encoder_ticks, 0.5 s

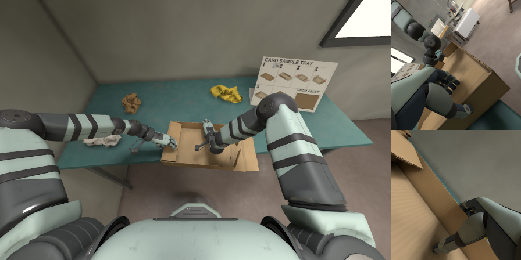R joints 102 3 27 101 14 63 -14, 565 -52 836, 47 8 -88, 87 13 48, 77, tips 13 -6 105, 17 85 105, 3 84 106, -11 84 102. L joints 109 43 34 103 3 -30 -116, 433 138 861, 1 -18 -98, 6 98 -18, 46, tips 13 -9 105, 18 -68 105, 3 -67 104, -10 -63 103. Torso joints 743. Base. Head 0 55. Camera 124 3 1466, 57 0 -82, 0 -100 0
3204,2078,2360,3194,2205,2764,1887,77,13,-6,105,17,85,105,3,84,106,-11,84,102,3284,2540,2432,3216,2084,1704,729,46,13,-9,105,18,-68,105,3,-67,104,-10,-63,103,743,0,0,2048,2048,2673

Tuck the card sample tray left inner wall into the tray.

3178,2056,2331,3184,2181,2793,1883,62,11,-5,105,18,61,107,3,84,106,-11,84,102,3331,2445,2414,3248,2170,1781,765,44,13,-11,104,18,-68,106,3,-67,105,-10,-63,102,742,0,0,2048,2048,2673
